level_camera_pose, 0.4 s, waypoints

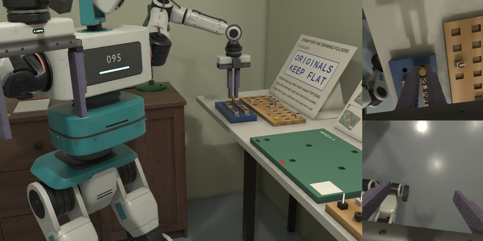R -240 212 633, 0 100 0, -70 0 -71, 128. L 204 445 1579, 0 100 0, 98 0 19, 14. Base. Camera 500, -1 33 94, 100 3 0
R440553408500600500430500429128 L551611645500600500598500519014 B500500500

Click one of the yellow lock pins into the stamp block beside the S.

L551614645500600500598500519000
